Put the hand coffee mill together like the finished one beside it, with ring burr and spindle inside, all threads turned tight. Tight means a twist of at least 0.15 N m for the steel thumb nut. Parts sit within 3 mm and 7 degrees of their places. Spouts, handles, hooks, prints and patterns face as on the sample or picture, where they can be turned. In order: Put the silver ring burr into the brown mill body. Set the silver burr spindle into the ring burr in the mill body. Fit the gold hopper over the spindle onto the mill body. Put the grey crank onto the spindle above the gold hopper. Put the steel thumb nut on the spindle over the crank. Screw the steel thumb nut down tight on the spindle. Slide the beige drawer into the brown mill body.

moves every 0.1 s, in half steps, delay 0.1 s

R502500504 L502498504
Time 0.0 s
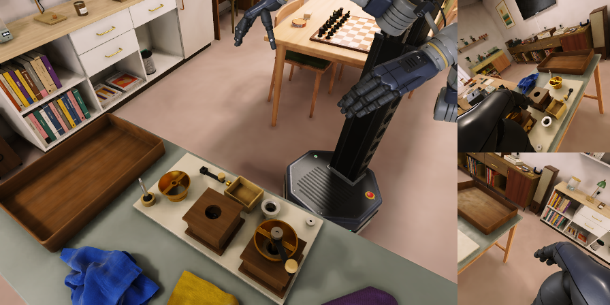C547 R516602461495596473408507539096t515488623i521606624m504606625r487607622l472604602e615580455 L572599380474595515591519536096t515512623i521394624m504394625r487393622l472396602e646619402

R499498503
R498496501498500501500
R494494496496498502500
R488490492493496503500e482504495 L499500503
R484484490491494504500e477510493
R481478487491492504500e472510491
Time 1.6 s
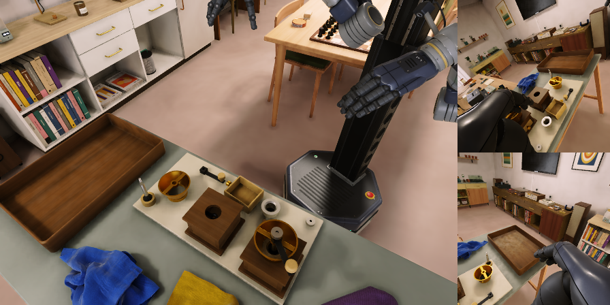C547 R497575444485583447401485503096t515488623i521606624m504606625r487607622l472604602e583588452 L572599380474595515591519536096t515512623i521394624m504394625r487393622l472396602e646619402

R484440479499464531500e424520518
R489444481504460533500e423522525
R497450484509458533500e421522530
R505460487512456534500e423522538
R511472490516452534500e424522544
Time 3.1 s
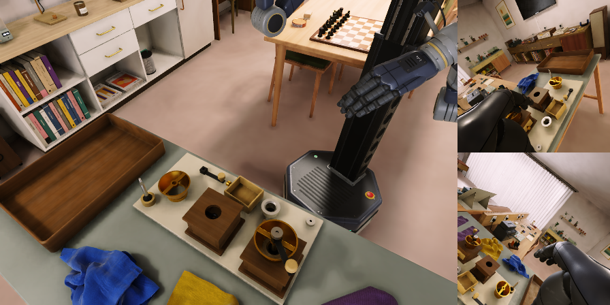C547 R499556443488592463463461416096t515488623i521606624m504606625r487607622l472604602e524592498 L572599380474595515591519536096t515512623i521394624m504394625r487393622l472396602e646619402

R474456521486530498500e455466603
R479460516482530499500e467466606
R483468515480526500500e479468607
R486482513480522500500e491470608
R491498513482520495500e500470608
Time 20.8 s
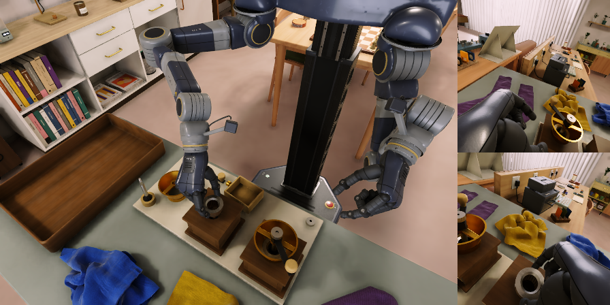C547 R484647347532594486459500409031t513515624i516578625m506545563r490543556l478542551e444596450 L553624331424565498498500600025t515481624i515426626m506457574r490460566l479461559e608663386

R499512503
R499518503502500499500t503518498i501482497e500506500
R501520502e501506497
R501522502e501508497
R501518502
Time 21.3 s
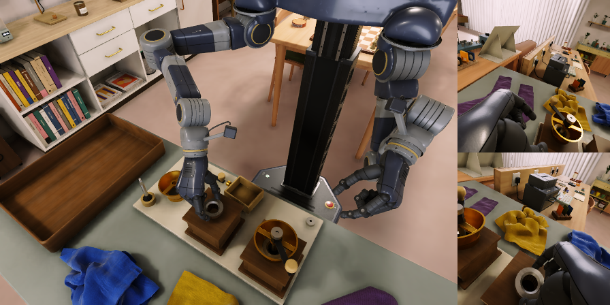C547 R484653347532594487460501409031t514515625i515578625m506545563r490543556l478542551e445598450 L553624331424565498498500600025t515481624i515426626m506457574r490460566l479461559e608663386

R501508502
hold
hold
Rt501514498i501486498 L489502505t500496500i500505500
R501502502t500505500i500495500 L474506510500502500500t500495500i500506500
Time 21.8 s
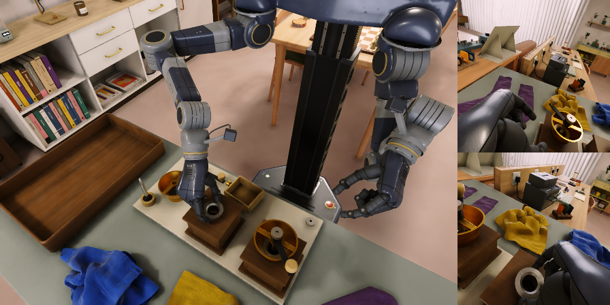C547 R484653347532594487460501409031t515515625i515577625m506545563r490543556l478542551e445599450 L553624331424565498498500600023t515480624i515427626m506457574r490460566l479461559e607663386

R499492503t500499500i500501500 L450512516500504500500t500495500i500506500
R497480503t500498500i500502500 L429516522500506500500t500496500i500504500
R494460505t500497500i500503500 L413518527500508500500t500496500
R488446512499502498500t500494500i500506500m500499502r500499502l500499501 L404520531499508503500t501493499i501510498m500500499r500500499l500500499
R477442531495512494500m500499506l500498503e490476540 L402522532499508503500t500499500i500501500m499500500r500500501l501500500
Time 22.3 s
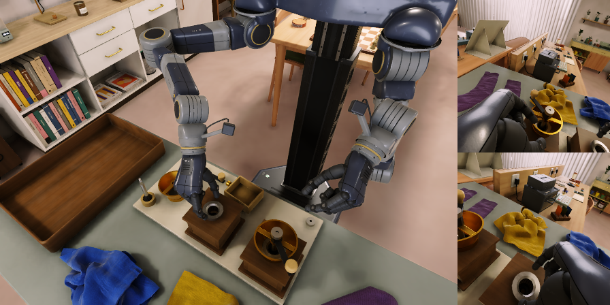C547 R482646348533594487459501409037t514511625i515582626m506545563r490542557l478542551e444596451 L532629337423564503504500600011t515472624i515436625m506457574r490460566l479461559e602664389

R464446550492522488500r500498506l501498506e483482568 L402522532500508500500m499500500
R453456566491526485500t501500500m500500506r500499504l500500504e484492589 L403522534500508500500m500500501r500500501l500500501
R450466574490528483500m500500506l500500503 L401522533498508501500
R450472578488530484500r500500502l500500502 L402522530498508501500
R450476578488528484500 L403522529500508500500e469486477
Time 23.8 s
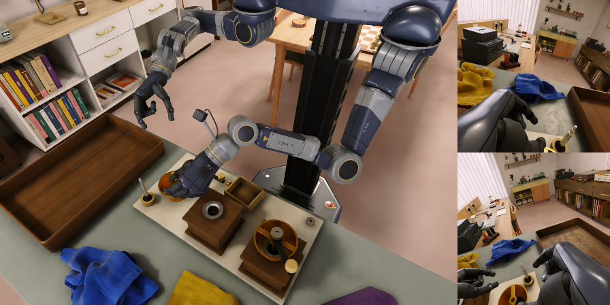C547 R444625402530565430408500461040t515509625i515585625m506544574r490541566l479539560e465607525 L451648363426564520526500597013t515473624i515435626m506456574r490460567l478461560e568649380

R494496511 L445512515
L468506508500502500500
L487500501
hold
hold
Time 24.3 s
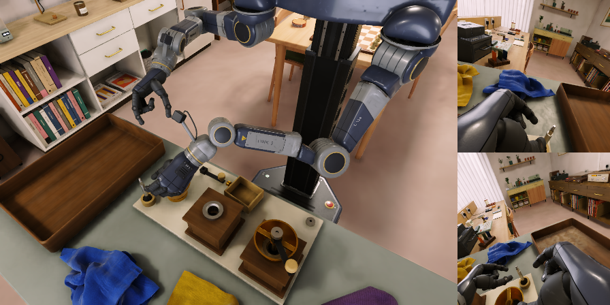C547 R443625404528564429407500463040t515509625i515585625m506544574r490541566l479539560e466608527 L442650366427564522528500596013t515473624i515435626m506456574r490460567l478461560e562645380

L504498500
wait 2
L504498498
L505498497
hold
L504498500
hold
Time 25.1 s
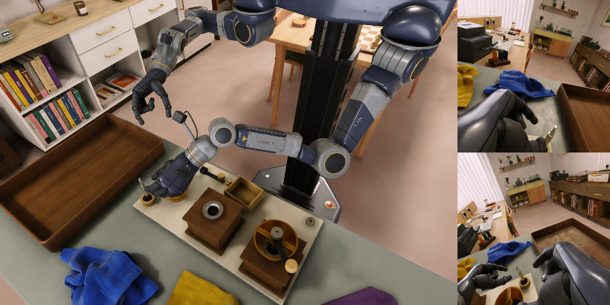C547 R443625404528564429407500463040t515509625i515585625m506544574r490541566l479539560e466608526 L443650365426564522528500596013t515473624i515435626m506456574r490460567l478461560e562645380

hold
L495506504
L485514509
L475520512498502501500
L471524513
L474522510
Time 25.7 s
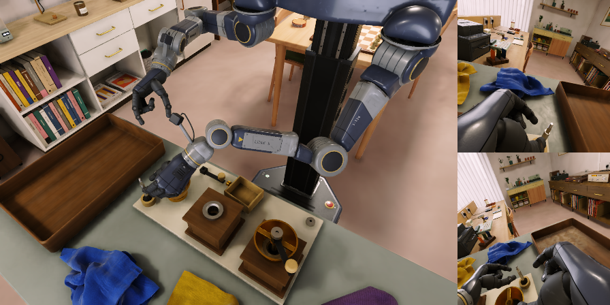C547 R443625404528564429407500463040t515509625i515585625m506544574r490541566l479539560e466608526 L438654367427564522529501596013t515473624i515435626m506456574r490460567l478461560e559644382

L482516508501500502500
L491506504
hold
hold
hold
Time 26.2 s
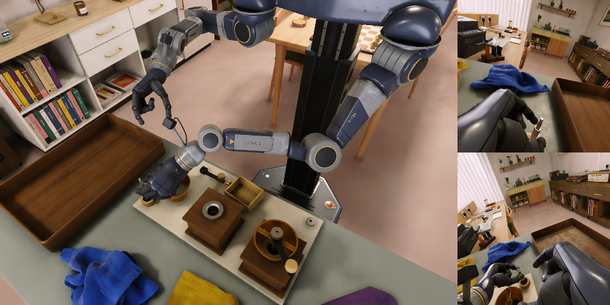C547 R443625404528564429407500463040t515509625i515585625m506544574r490541566l479539560e466608526 L434657369426564522529501596013t515473624i515435626m506456574r490460567l478461560e557643383

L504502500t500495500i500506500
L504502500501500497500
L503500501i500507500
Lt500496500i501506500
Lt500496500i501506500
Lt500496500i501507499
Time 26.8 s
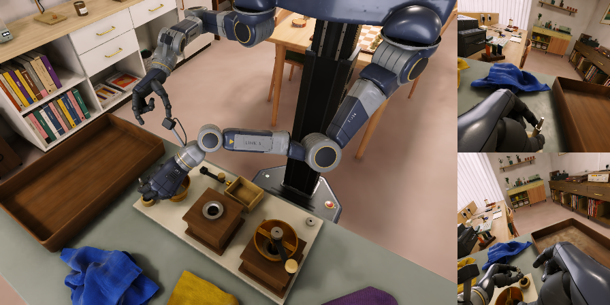C547 R443625404528564429407500463040t515509625i515585625m506544574r490541566l479539560e466608526 L435658369427565522529500596004t515468624i516442626m506457574r490460567l478461560e557642383

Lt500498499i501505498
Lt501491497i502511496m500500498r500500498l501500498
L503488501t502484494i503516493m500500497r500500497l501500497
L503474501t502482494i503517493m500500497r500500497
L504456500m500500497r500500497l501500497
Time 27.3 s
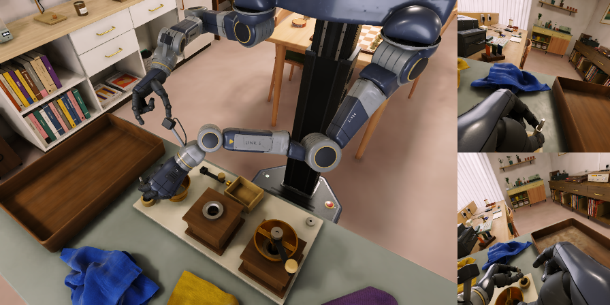C547 R443625404528564429407500463040t515509625i515585625m506544574r490541566l479539560e466608526 L435656369427565522529500596000t515466624i517445626m506456572r490460564l479461558e557642383

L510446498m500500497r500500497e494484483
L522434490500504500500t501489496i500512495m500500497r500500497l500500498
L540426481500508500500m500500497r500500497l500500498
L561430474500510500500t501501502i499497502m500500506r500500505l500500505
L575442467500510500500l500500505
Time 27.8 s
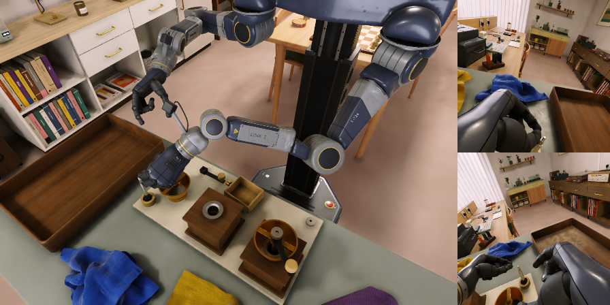C547 R443625404528564429407500463040t515509625i515585625m506544574r490541566l479539560e466608526 L441640366428564525533500595000t513460622i517452624m506456567r490460560l479461554e560640377

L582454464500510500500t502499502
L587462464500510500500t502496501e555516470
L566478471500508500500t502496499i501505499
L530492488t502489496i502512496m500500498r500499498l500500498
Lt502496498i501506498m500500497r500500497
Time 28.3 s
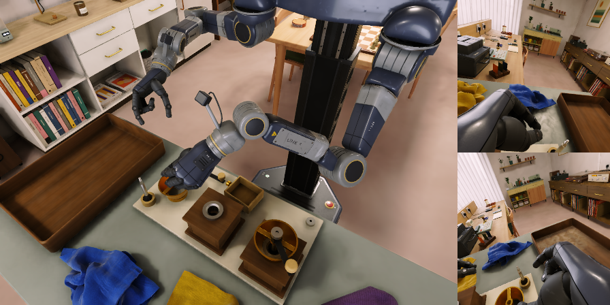C547 R443625404528564429407500463040t515509625i515585625m506544574r490541566l479539560e466608527 L460630357430564530540500592000t514460625i517449626m506456574r490460566l479461559e570644371

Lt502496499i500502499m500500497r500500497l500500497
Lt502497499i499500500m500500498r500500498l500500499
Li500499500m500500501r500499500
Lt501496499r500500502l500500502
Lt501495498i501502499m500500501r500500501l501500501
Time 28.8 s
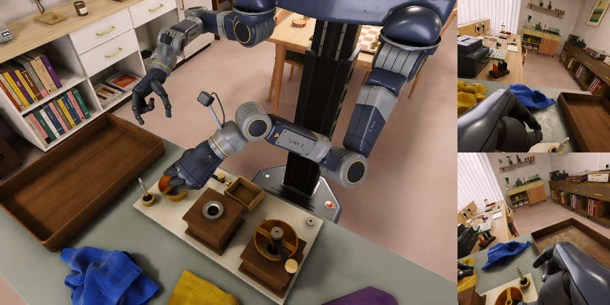C547 R443625404528564429407500463040t515509625i515585625m506544574r490541566l479539560e466608527 L459630358430565530540500592000t514461625i517450625m506456572r491460563l478461557e570644371

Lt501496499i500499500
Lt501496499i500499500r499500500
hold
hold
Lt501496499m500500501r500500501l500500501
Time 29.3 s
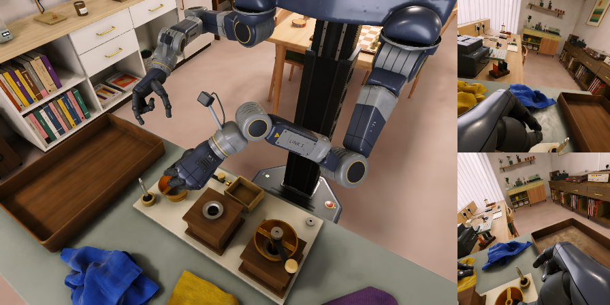C547 R443625404528564429407500463040t515509625i515585625m506544574r490541566l479539560e466608527 L459630358430565530540500592000t514462625i518451625m506456572r490460564l479461558e570644371

hold
hold
hold
Li500498500
Lt501497499
hold
hold
Lt501496499i500499500
hold
Lm500500499r500500499l500500499
hold
hold
Li500498500
hold
hold
hold
Lt501497499
hold
hold
Lt501496499
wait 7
Lt501497499
L499504503t501498499i500496501
L490512507t500505500i499490502m500500501r500500501l501500501
L475530514t501512500i499482502m500500502r500500502
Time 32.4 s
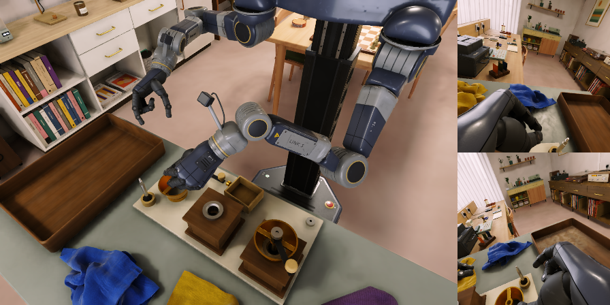C547 R443625404528564429407500463040t515509625i515585625m506544574r490541566l479539560e466608527 L459630358430565530540500592000t514462624i518451625m506456572r490460564l478461558e570644371

L459552521500498500500t501513500i498482501l500500502
L448566526500496500500t500508500i498488499l500500501
L445568528499496503500t500503500i498495499
L454556524i499499499
L470538516t500499500
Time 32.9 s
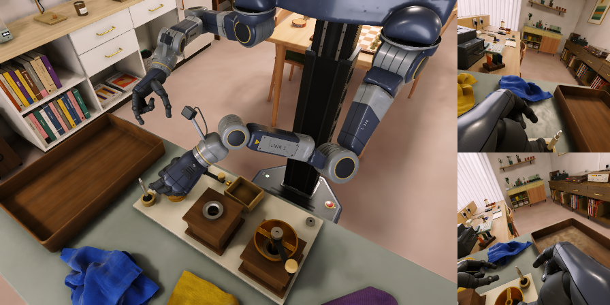C547 R443625404528564429407500463040t515509625i515585625m506544574r490541566l479539560e466608527 L447645363429564529538500592015t514475624i516432626m506456574r490460566l479461560e566645377

L486520509
L497506503500498500500
hold
hold
hold
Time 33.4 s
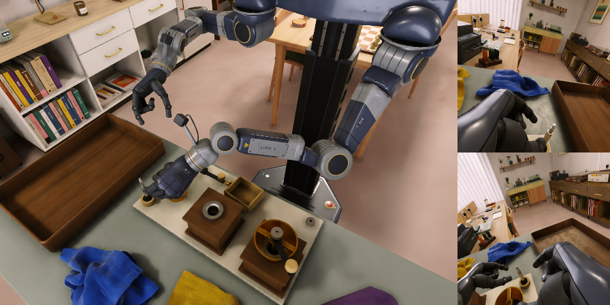C547 R443625404528564429407500463040t515509625i515585625m506544574r490541566l479539560e466608526 L442651365429564528537500593014t514474624i515432625m506456574r490460566l479461560e563645379

L495504503
L485512507
L476522511t501499500
L471524513
L475522512
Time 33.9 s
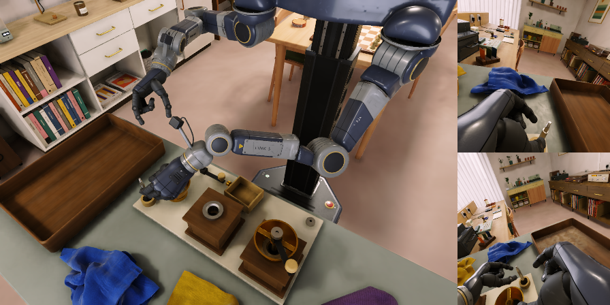C547 R443625404528564429407500463040t515509625i515585625m506544574r490541566l479539560e466608526 L437655367429564529537500593014t515473624i515432625m506456574r490460566l479461560e560644381

L484514508
L493506503
hold
L503498501
hold
hold
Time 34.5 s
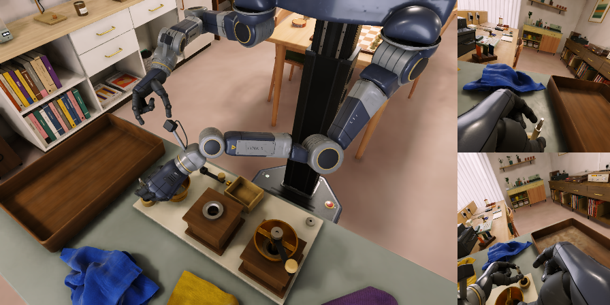C547 R443625404528564429407500463040t515509625i515585625m506544574r490541566l479539560e466608526 L434657368429564528537500593013t515473624i515432625m506456574r490460566l479461560e558643382

hold
L503500501501500502500t500495500i500503500
L503502503
Li500503500
Lt500496500i500503500
Lt500496500i500503500
Lt500496500i500504500
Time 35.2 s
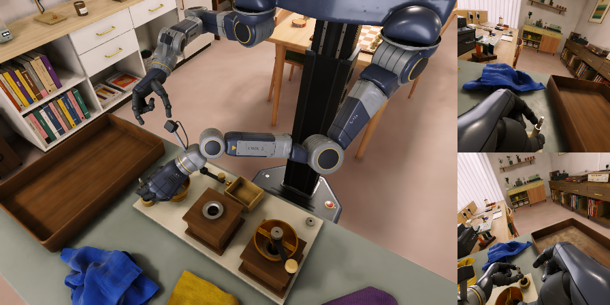C547 R443625404528564429407500463040t515509625i515585625m506544574r490541566l479539560e466608526 L435658369428564529537500593005t515467624i516436626m506456574r490460566l479461560e558643382

Lt500496500i500504500
Lt499496500i500504500
Lt499499500i500504500
Lt500495498i501505498
L502492499t501486495i502513495m500500498r500500498l500500498
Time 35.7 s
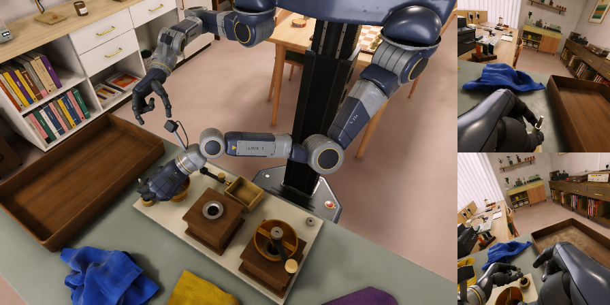C547 R443625404528564429407500463040t515509625i515585625m506544574r490541566l479539560e466608526 L435658369428564529537500593001t515464625i516441626m506456574r490460566l479461560e558643382

L503488501t503477491i504520491m500500497r500500497l501500497e497492493
L503482501t503476490i504522490m500500497r500500497
L504482500i504523490m500500497r500500497l501499497
Lm500500497r500500497
Lt504479491m500500497r500500497l500500498
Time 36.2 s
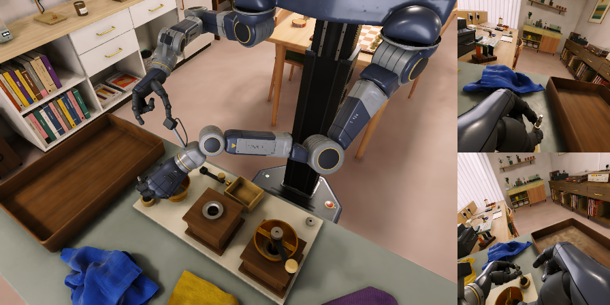C547 R443625404528564429407500463040t515509625i515585625m506544574r490541566l479539560e466608527 L435655369428564529537500593000t514461624i516442625m506456570r490460562l479460556e558642381

L503498501m500500497r500500497l500500498
hold
Lm500500497r500499498l500499498
hold
L503490501m500500497r500499498l500499498
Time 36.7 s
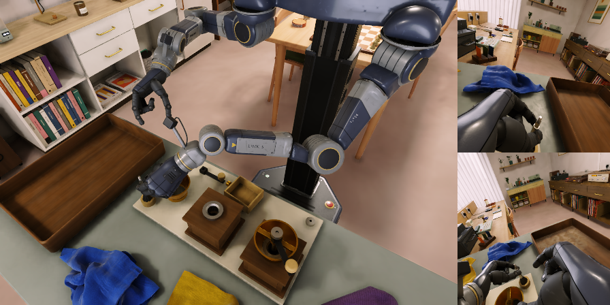C547 R443625404528564429407500463040t515509625i515585625m506544574r490541566l479539560e466608527 L435655369428564529537500593000t514461624i516442625m506456566r490460558l478459553e558642381

L503478501
L508458498
L517438494t505478491m500499499r499498499
L535426486
L558426478499502498500
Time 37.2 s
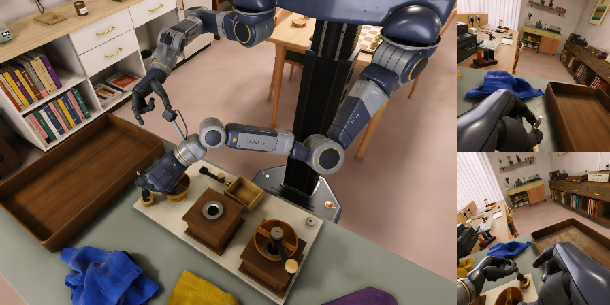C547 R443625404528564429407500463040t515509625i515585625m506544574r490541566l479539560e466608527 L437645368428564529537500593000t514461624i516442625m507455563r490458556l478459551e558640379

L576436469501502497500e535504466
L587446464e544512466
L595458462502502499500e550518475
L597468462e552520480
L598478459501502497500
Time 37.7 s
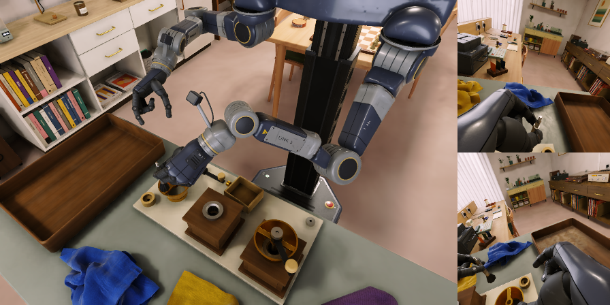C547 R443625404529564429407500463040t515509625i515585625m506544574r490541566l479539560e466608526 L458630358429564530538499592000t515461624i516442625m507455563r490457556l478459551e571644371

L600488458
L594498461
L585514465502502499500
L562526476
L533528489t506478490i504522490
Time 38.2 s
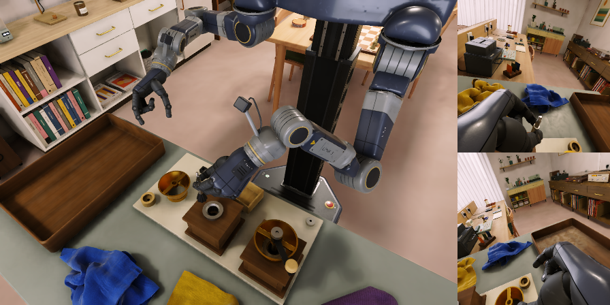C547 R443625404528564429407500463040t515509625i515585625m506544574r490541566l479539560e466608527 L482630348430565531539498592000t515461624i516442625m507455563r490457556l478459551e585652372

L512520497
L504508500
hold
Lt505479491i501523489
hold
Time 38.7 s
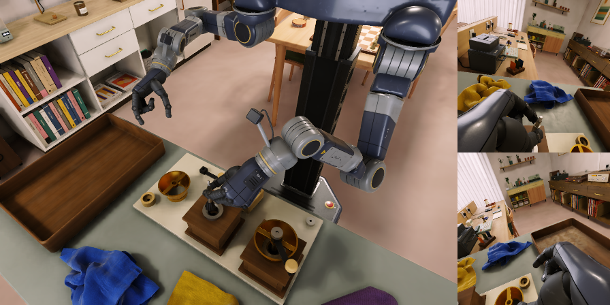C547 R443625404528564429407500463040t515509625i515585625m506544574r490541566l479539560e466608527 L485634347431565531539498592000t516460623i519442625m507455563r490457556l478459551e586653374

R502500499500498500500t500506500i500492500
R503502497501494502500t500510500i500488500 L503500501499496498500
R505506491503486501500t499510500i500489500 L503502501501494497500
R505512487503476503500t499508500 L504500500503494497500
R504518480503470503500t500501499i500496499 L504500500503492497500i504522491
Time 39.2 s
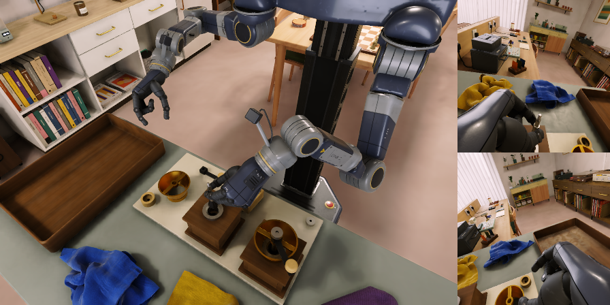C547 R444626402534565432410500456025t515519625i515573626m506544574r490541566l479539560e464608525 L485634347431566530537497593000t517461624i516442625m507455563r490457556l478459551e586653374

R505520478503466503500t501507498i501490498m500500498r500500499l500500498 L503500503501492497500
R507520477506464504500t500502500i500497500m500500501r500500501l500500499 L503504503501492497500
R506518475505464506500t500508499i500494499m500500499r500500499l500500499 L504508500501494497500
R506520475505462506500t499499501i499505501m500500501r500500501l500500501 L504514500501496497500e504500500
R507520477504462505500 L503520501e511504504
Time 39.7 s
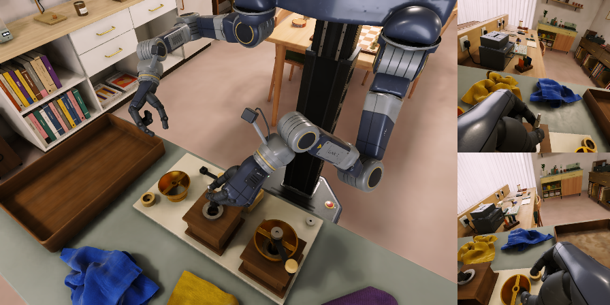C547 R445632396551569449429500429014t515526624i515566624m506544573r490541565l479539559e457613515 L485636347431568526530494595000t518461624i516442625m507455563r490457556l478459551e585653374

R507520477503464505500 L503526501t501479491i504522490e511510510
R508520474503464507500t500498500 L503532503
R508520474503464507500 L503540503
R508522474503464507500 L503530501t499484493
R508522474503464505500e477502440 L503518501
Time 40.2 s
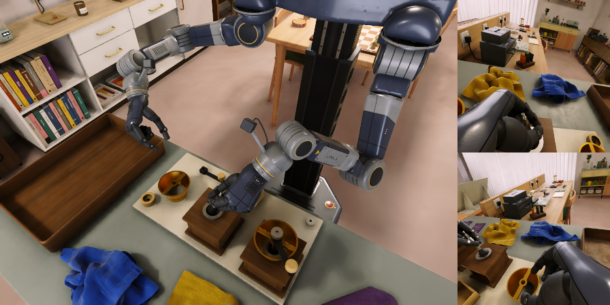C547 R447638390561574472458500409020t515522625i515571625m506544574r490541566l479539559e450617500 L485644347431568526530494595000t519456622i519447624m507455563r490457556l478459551e589657378

R509520476501464506500e478498438 L503508501t496502502i497499502m500501512r500502510l501502509
R507520477502464508500e479494437
R509520476502464508500 Lt497500502i498502501
R511520475501462506500 Lt499498499i500504498
R510518478501466506500 Lt500487495i502515494m500500498r500500499l500500498
